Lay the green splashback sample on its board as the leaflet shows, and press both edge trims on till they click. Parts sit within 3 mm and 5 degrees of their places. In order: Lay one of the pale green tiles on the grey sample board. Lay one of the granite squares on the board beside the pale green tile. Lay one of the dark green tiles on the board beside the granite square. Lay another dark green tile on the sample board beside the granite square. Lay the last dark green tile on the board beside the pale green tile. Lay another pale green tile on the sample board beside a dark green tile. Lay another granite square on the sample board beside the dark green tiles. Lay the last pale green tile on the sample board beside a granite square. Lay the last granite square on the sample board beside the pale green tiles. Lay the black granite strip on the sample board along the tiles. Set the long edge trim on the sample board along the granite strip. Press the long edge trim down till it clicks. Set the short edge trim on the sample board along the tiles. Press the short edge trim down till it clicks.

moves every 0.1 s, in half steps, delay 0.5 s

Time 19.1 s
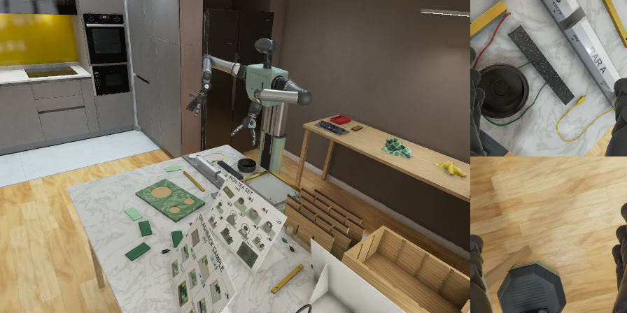C529 R431716818458588479456501590126t500425645i523574647m500574647r477574647e453630902 L528710692468587463405469511126t500576645i523426647m500426647r477426647e618636690

B501466547
B502462552
B502458558
B503454562
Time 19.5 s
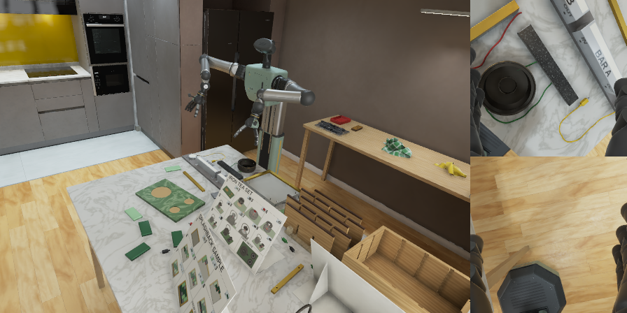C529 R429715813459588476451501587126t500425645i523574647m500574647r477574647e445630899 L534711693470587462405469504126t500576645i523426647m500426647r477426647e623636698

B503450567
B503447571
B504446574
B504443578
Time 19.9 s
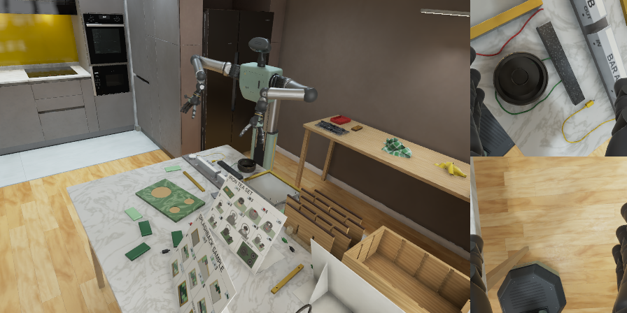C529 R423716803463588471439501579126t500425645i523574647m500574647r477574647e427630891 L544711699475587458405469491126t500576645i523426647m500426647r477426647e632636716

B504442579
B505440581
B505438584
B505438585
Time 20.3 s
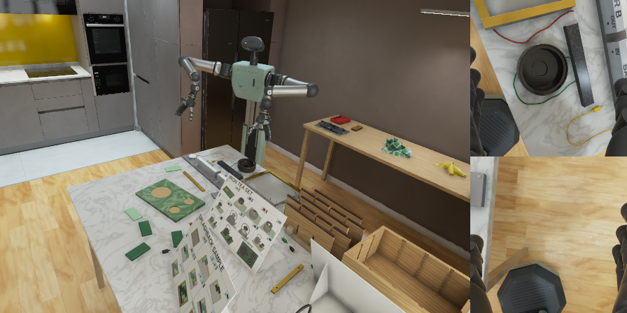C529 R417716788469588464424501566126t500425645i523574647m500574647r477574647e404630874 L556710710484587454409469473126t500576645i523426647m500426647r477426647e640636744

B505439583
B505439583
B504439583
B504440583
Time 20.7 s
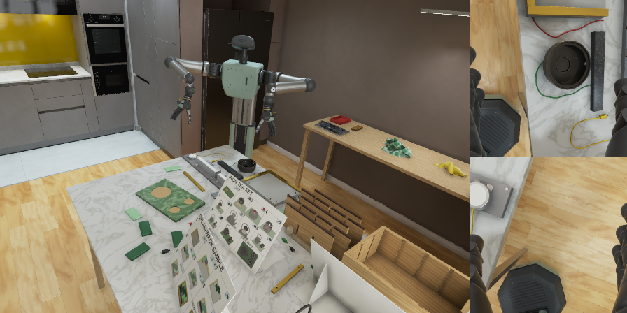C529 R415716767479588457411501545126t500425645i523574647m500574647r477574647e381630848 L569711725496587451418469451126t500576645i523426647m500426647r477426647e641636778

B504441580
B504443577
B504445574
B504449570
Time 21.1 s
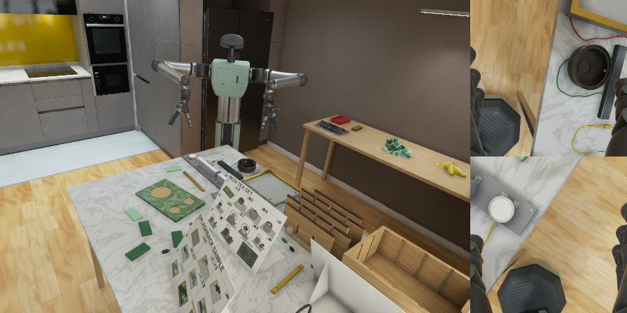C529 R417716749489588454403501524126t500425645i523574647m500574647r477574647e365630816 L576710742507587452431469434126t500576645i523426647m500426647r477426647e634636814

B503452565
B503454562
B502458557
B502462553
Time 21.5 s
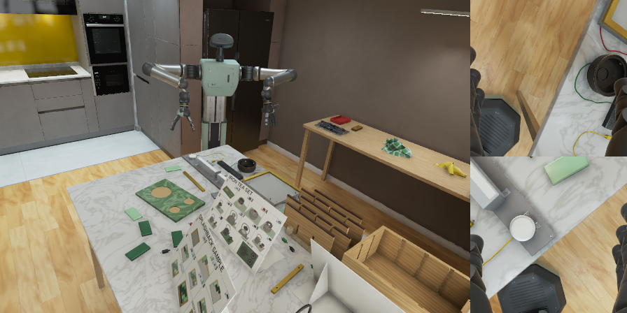C529 R426716727502588453400501497126t500425645i523574647m500574647r477574647e358630782 L581710765520587455452469418126t500576645i523426647m500426647r477426647e619636846

B501466546
B501471540
B501475534
B501480527
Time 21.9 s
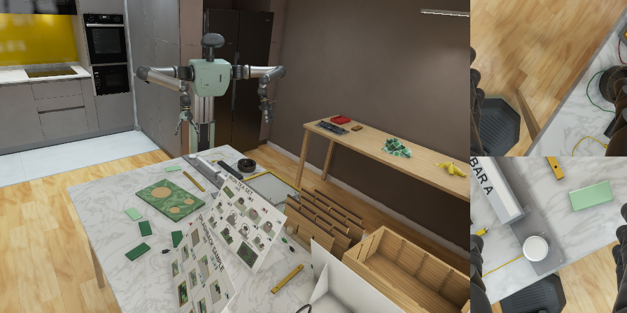C529 R435716713512588454403501477126t500425645i523574647m500574647r477574647e358630753 L580711781529587460469469410126t500576645i523426647m500426647r477426647e601636869

B500485520
B500490514
B500495508
hold
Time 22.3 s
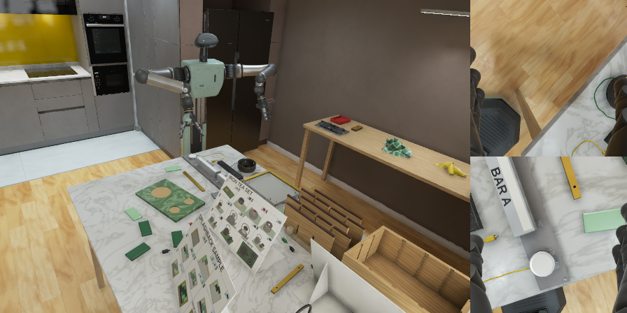C529 R444716704518588456407501463126t500425645i523574647m500574647r477574647e362630732 L577710793534587465483469406126t500576645i523426647m500426647r477426647e585636883

hold
hold
hold
hold
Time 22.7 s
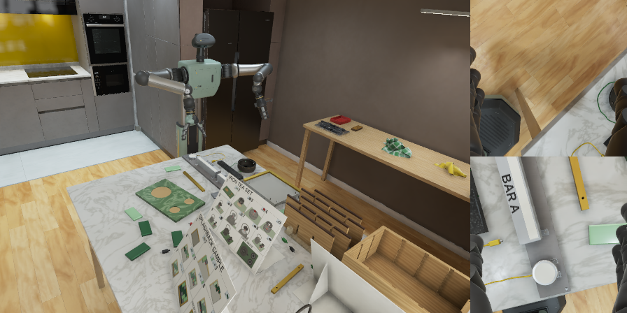C529 R449716701521588458410501457126t500425645i523574647m500574647r477574647e364630723 L575710798536587467489469405126t500576645i523426647m500426647r477426647e577636888

hold
B500498500
B500494500
B500489500
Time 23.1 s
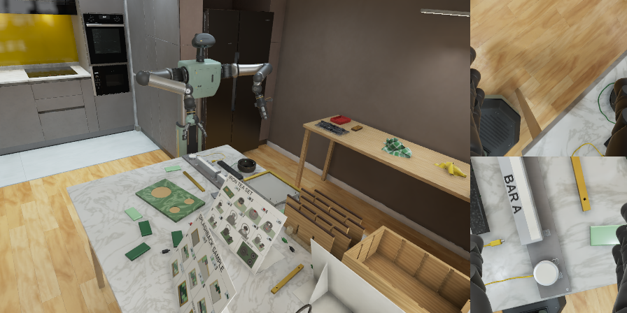C529 R449716701521588458410501456126t500425645i523574647m500574647r477574647e365630723 L576711799537587467490469405126t500576645i523426647m500426647r477426647e577636889

B500484500
B500479500
B500475499
B500471499
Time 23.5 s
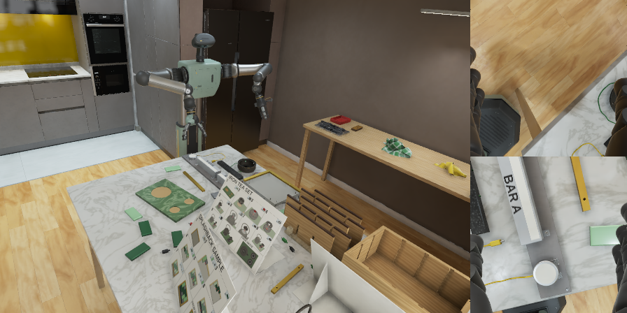C529 R449716701521588458410501456126t500425645i523574647m500574647r477574647e364630723 L576711799536587467490469405126t500576645i523426647m500426647r477426647e577636888

B501467500
B501464500
B500460499
B500455499
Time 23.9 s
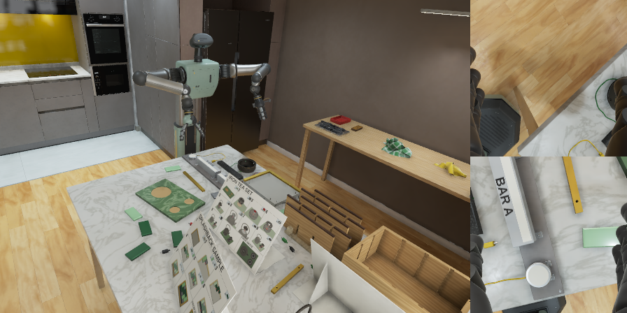C529 R444715697521588457410500456126t500425645i523574647m500574647r477574647e359630719 L571711795536587467490469405126t500576645i523426647m500426647r477426647e572636884

B500452500
B500448500
B500445499
B501442499
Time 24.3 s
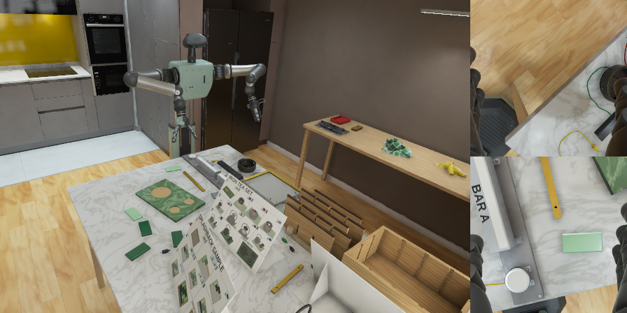C529 R433716688521588457410501456126t500425645i523574647m500574647r477574647e348630710 L559711786536587467490469405126t500576645i523426647m500426647r477426647e561636875

B501440499
B500438499
B500435499
B500433500
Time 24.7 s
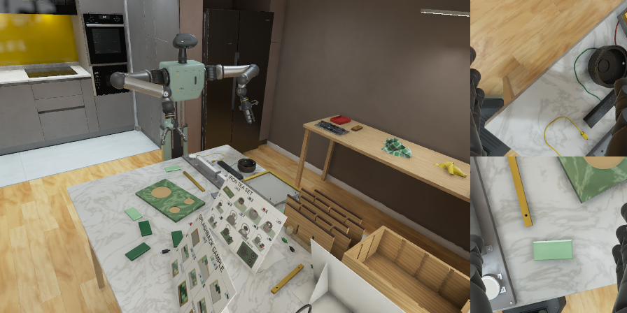C529 R416716675521588457410501456126t500425645i523574647m500574647r477574647e331630697 L543711773536587467489469406126t500576645i523426647m500426647r477426647e544636863

B501431499
B501430499
B500428499
B500428499
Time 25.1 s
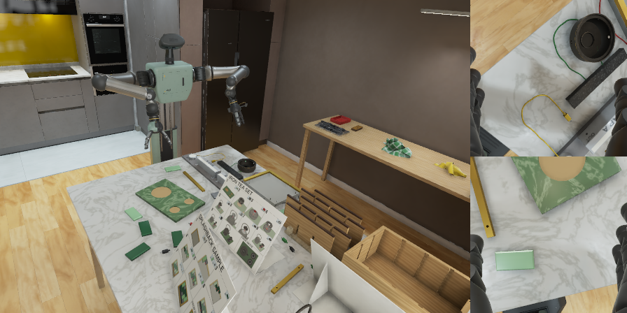C529 R395716659521588457410501457126t500425645i523574647m500574647r477574647e310630681 L522711756536587467489469406126t500576645i523426647m500426647r477426647e523636846

B501427499
B501427499
B500427499
B500426499
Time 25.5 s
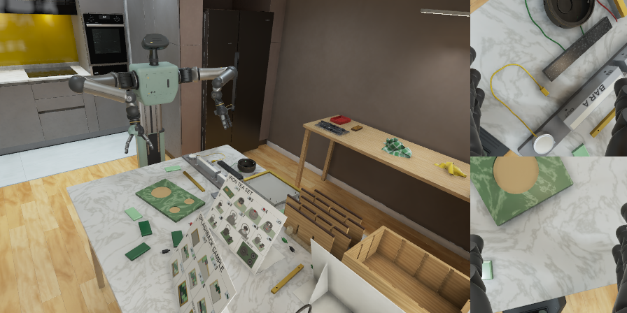C529 R371715641521588457410501457126t500425645i523574647m500574647r477574647e286630663 L498710737536587467489469406126t500576645i523426647m500426647r477426647e500636827

B500427499
B500428499
B501429499
B501431499
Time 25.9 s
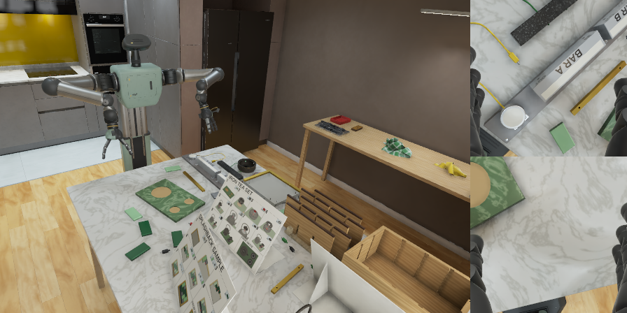C529 R345716621521588457410501457126t500425645i523574647m500574647r477574647e261630644 L472710717536587467489469406126t500576645i523426647m500426647r477426647e475636807

B500433499
B500434500
B501436500
B501440499
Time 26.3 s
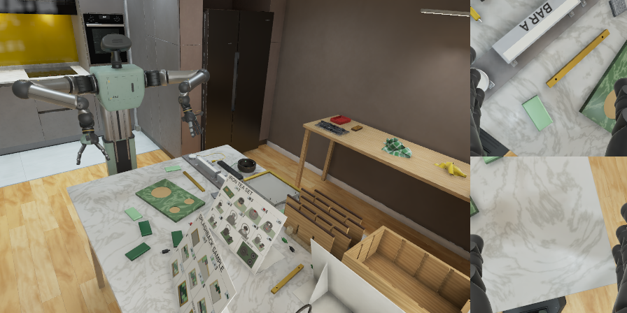C529 R319716601521588457410501457126t500425645i523574647m500574647r477574647e235630625 L447710697536587467488469406126t500576645i523426647m500426647r477426647e449636787

B500442499
B500445499
B500448499
B500451499
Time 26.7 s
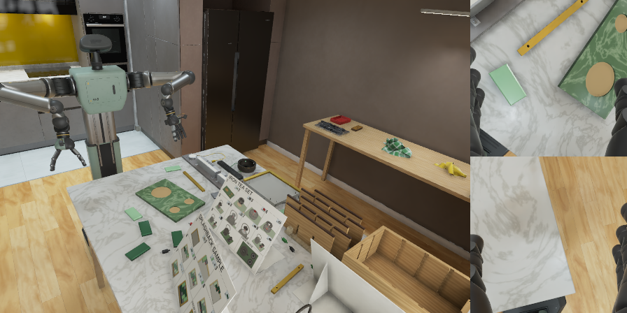C529 R295716583521588457409501458126t500425645i523574647m500574647r477574647e210630606 L423711679536587467488469406126t500576645i523426647m500426647r477426647e425636769

B500456500
B501459500
B501462500
B500466499
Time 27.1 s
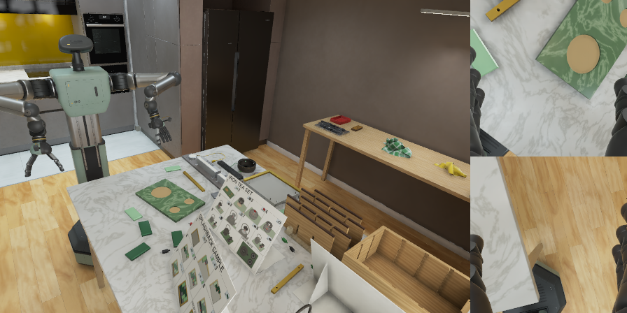C529 R274716567521588457409501458126t500425645i523574647m500574647r477574647e190630591 L402710663536587467488469406126t500576645i523426647m500426647r477426647e405636753

B500470499
B500474500
B500479500
B500484500
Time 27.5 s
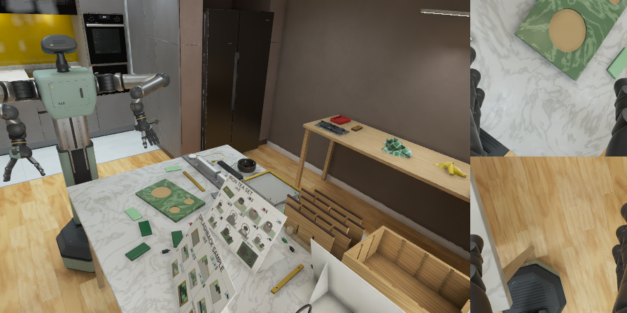C529 R257716555521588457409501458126t500425645i523574647m500574647r477574647e174630579 L386710651536587467488469406126t500576645i523426647m500426647r477426647e389636741

B500489500
B500493500
B500497500
B500497503
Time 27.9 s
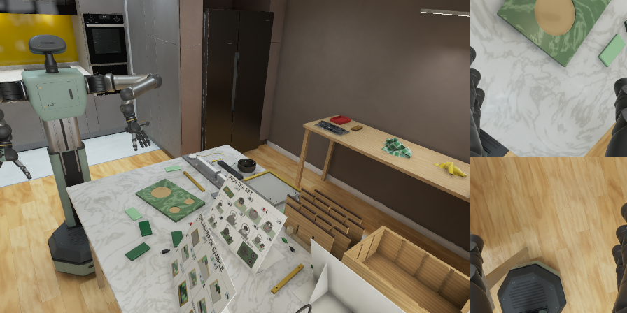C529 R246716547521588457409501458126t500425645i523574647m500574647r477574647e163630571 L375710642536587467488469406126t500576645i523426647m500426647r477426647e378636732

B500493509
B500487517
B501482524
B501478530
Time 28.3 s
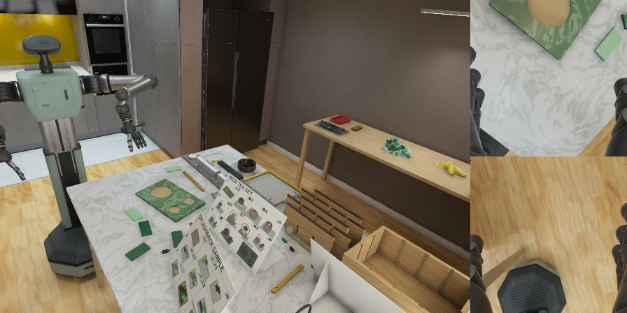C529 R242716544521588457409501458126t500425645i523574647m500574647r477574647e158630568 L371710639536587467488469406126t500576645i523426647m500426647r477426647e374636729

B501473536
B501468542
B501464549
B502460554
